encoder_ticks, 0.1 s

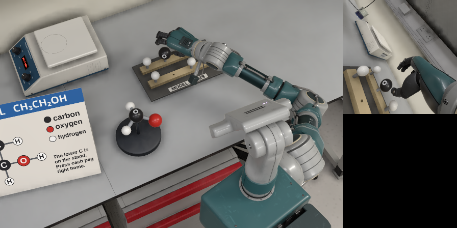R joints 37 47 -32 94 35 -32 2, 706 -244 131, 64 -6 -76, 70 45 55, 58, tips 15 10 124, 24 83 125, 6 84 125, -10 40 66, -21 39 60. Torso joints 741. Camera -275 477 1528, 45 -33 -83, -61 -79 -1
2471,2581,1685,3116,2450,1682,2066,58,15,10,124,24,83,125,6,84,125,-10,40,66,-21,39,60,741

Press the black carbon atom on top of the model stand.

2477,2562,1694,3097,2434,1657,2089,59,15,10,124,24,83,125,6,84,125,-10,40,66,-21,39,60,741
